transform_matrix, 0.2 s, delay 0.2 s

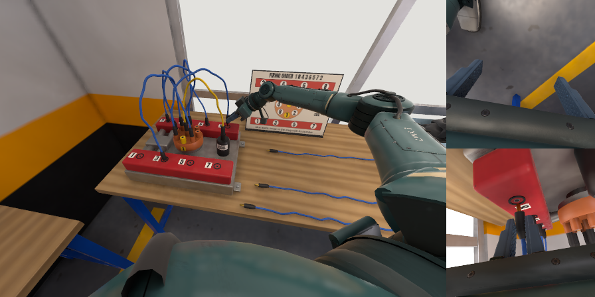R 648 -257 957, 48 53 -70, -76 65 -2, 15. L 53 376 425, -1 -2 -100, 1 100 -2, 110. Base. Head -20 43. Camera 107 -28 1319, 69 -25 -68, -34 -94 0
right matrix: -0.444 -0.758 0.477 0.648 -0.542 0.651 0.531 -0.257 -0.713 -0.023 -0.701 0.957; gripper: 0.015
left matrix: -1.000 0.009 -0.008 0.053 0.009 1.000 -0.016 0.376 0.007 -0.016 -1.000 0.425; gripper: 0.110
base: 0.000 0.000 0.000
head: -0.350 0.750

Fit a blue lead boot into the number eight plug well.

right matrix: -0.444 -0.758 0.477 0.648 -0.541 0.652 0.531 -0.258 -0.714 -0.022 -0.700 0.946; gripper: 0.000
